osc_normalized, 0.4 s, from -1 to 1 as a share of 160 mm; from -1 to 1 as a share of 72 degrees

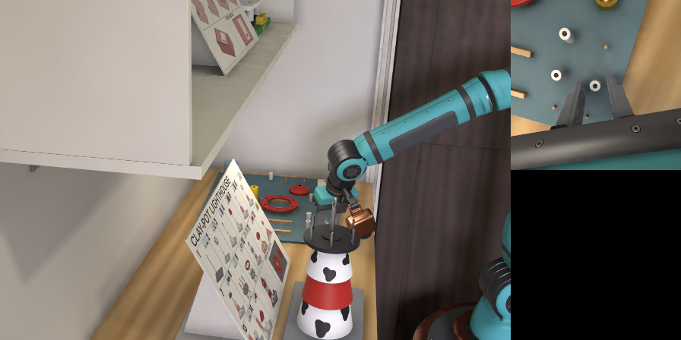R 524 222 792, 28 -20 -94, -58 -81 0, 30. Camera -151 1630 1557, 51 -78 -37, -83 -56 3

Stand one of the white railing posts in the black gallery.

[0.002, -0.002, 0.001, 0.000, 0.000, 0.000, 1.00]
